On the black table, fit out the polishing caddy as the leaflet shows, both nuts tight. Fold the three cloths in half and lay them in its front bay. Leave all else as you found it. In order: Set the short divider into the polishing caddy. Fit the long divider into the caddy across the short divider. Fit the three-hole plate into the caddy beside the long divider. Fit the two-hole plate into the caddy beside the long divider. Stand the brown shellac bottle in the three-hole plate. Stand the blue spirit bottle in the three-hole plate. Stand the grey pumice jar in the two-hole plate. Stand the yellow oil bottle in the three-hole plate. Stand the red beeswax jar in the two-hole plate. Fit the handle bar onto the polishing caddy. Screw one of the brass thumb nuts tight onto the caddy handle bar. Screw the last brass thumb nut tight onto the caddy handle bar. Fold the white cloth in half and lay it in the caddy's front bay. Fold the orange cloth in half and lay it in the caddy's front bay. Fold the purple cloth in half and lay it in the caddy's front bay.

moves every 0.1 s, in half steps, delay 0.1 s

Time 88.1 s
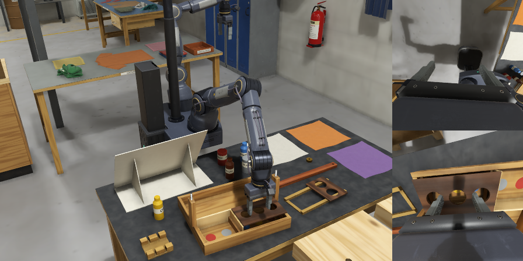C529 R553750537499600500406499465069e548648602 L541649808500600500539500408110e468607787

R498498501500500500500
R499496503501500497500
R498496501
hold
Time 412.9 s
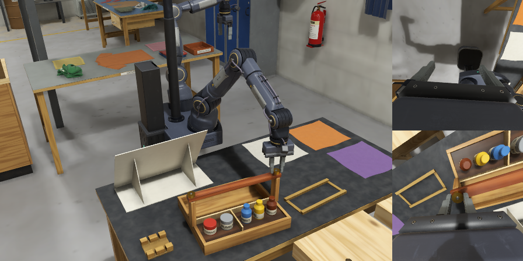C529 R573719559499600501401499488028e545624622 L541649808500600500539500408110e468607787

R497498502498510501500
R497498502500510500500
R497498502502510499500
R498498501500510500500
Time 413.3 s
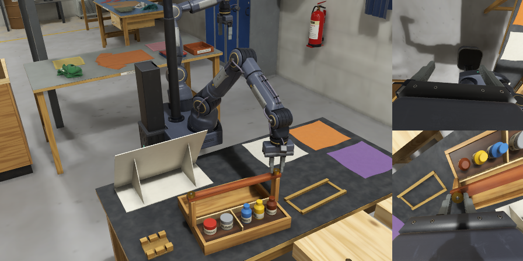C529 R573719559499600500400499493028e545624623 L542649808500600500539500408110e468607787

R498498501500500500500
hold
hold
hold
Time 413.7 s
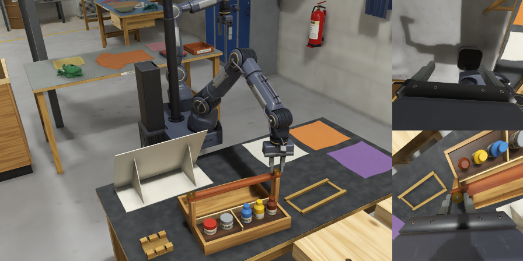C529 R573719559499600501400499494028e545624623 L541649808500600500539500408110e468607787

hold
R498498501500500500516
hold
hold
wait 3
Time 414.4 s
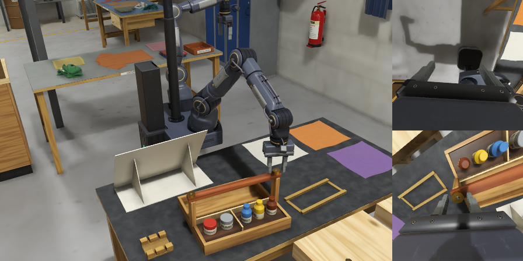C529 R573719559499600501400499494044e545624623 L542649808500600500539500408110e468607787

hold
R496498500500486500500
R496498500500450500500
R496498500500434500500
R498498501500456500500
